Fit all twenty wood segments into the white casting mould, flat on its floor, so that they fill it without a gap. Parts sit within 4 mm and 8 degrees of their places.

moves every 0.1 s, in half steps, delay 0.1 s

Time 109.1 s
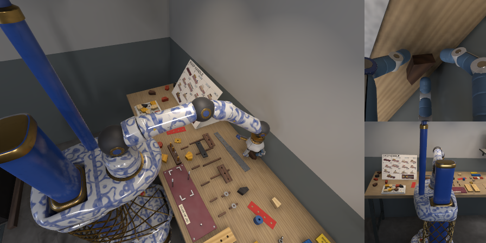C547 R609703380519597512584478549047t500469647i528516647m473516647e523608366

hold
Rt500505500i495497500m505497500
Rt500505500i494497499m505497499
Rt500505500i494497499m505497499
Rt500505500i495497500m505497500
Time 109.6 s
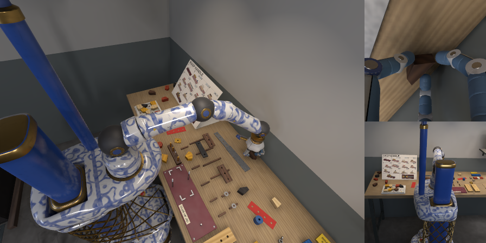C547 R609703380519597512584478549031t500477647i520511647m480512647e523608366

Rt500505500i496498500
Rt500503500i496498500m501499500
Rt500499500i495497500m499500500
hold
Ri496497500
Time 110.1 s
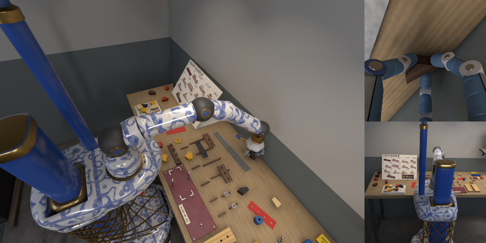C547 R609703380519597512584478549024t500478647i514508647m481511647e523608366

Ri495497500
Ri495497500
Ri495497500
Ri495497500
Rt500501499i498499499m502499499
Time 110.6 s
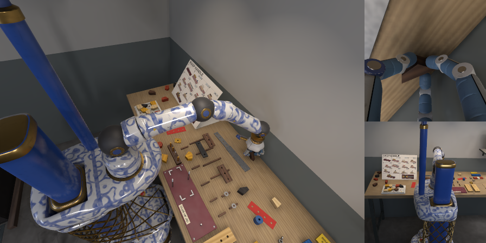C547 R609703380519597512584478549020t500478647i508504647m481511647e523608366

Rt500505498i495498496m506496497
Rt500504499i497498497
Ri497499498m505497498
Ri498499499
Rt500503499
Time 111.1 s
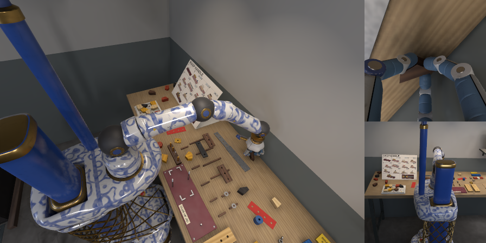C547 R609703380519597512584478549016t500479647i506503646m482511646e523608366

hold
hold
hold
R496500498
R490500494i497500499
R480498490
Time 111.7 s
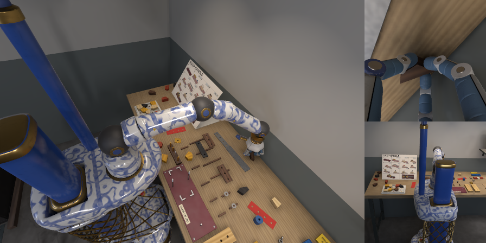C547 R608704380519597512584478549016t500479647i506503646m482511646e523607367

R472498488t500504498
R472500488i497499498m504496498
R478500490
R486498492m505496498
hold
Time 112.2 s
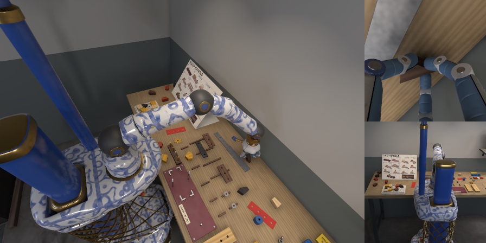C547 R602704377519597512584477549016t500480646i506503645m482511646e521599367

R498500500i497499499
hold
hold
Rt500502499i498499499m503498499
R500498500t500501500i500500499m501500500
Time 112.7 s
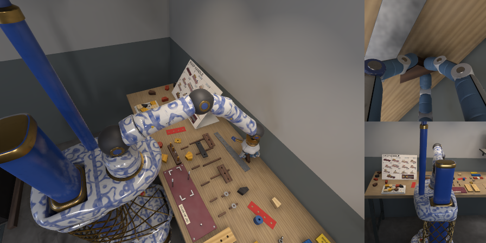C547 R601704377519597512584478549016t500480646i506503646m482511646e521598367

Rt500499500i501501500m499500500
Rt500498500i502501500m498501500
Rt500497500i502501500m498501500
Rt500497500i503502500m497501500
Rt500492500i512507501m493504500
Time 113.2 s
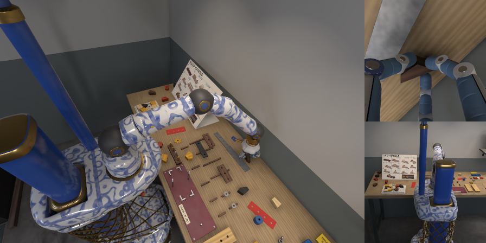C547 R601703377519597512584478549021t500477646i508504646m480512647e521598367

Rt500492500i517510501m493503500
Rt500495500m496502500
Rt500499500
Ri504503500
hold
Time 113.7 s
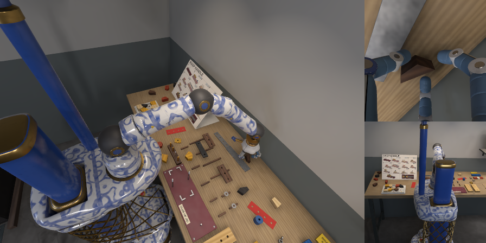C547 R601703377519597512584478549044t500470646i525515647m474515647e521598367

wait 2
R500498498
R500496498
R500488500
R500476500
R500474500500494502500
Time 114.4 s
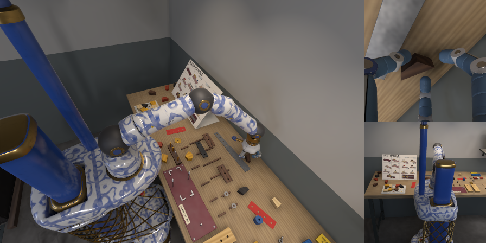C547 R601701377519597512584478549044t500470646i526515647m474515647e520597367

R500486498496484508500
R498496498492466512500
R492500498490446512500e512530494
R488500498488428510500
R486500500486418508500
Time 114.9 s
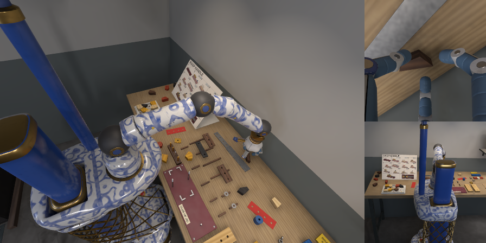C547 R600699376508599510566487574044t500470646i526515647m474515647e522600365

R484498498486414508500
R482500498486414506500
R490500498488414502500
R504498496494414500500
R512500492498414500500
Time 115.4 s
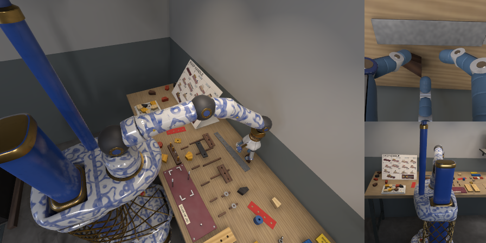C547 R597699376499600501492499600044t500470646i526515647m474515647e523604364

R516500494500412500500
R518500496500416500500
R518500498500422498500
R512502496500438498500
R508502498500458500500
